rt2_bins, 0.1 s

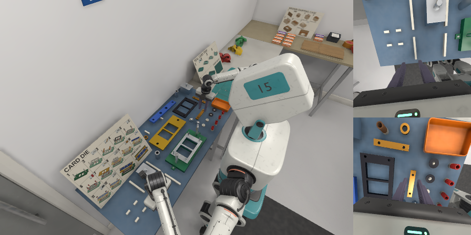R 431 -350 928, 0 0 -100, -100 5 0, 35. L 311 385 1001, 0 0 -100, -1 -100 0, 44. Base. Camera 126 569 1896, 33 -57 -75, -86 -51 2

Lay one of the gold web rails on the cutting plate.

0 128 128 124 128 128 128 186 128 128 128 128 128 128 167 128 128 128
